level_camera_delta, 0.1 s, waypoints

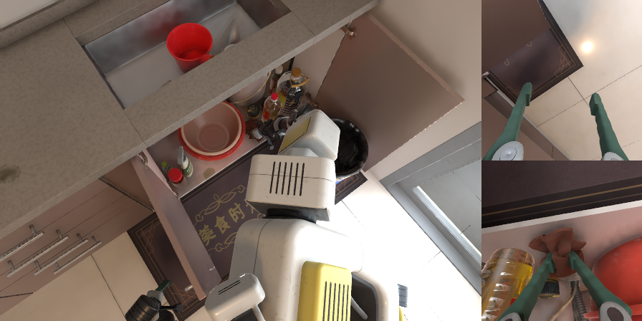R 83 1505 679, -26 89 38, -82 0 -58, 14. L -289 1261 -140, 0 100 0, -16 0 -99, 124. Camera 1597, 1 95 32, 100 -1 0

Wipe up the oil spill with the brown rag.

R499505497498500500493 L500501500500500500500
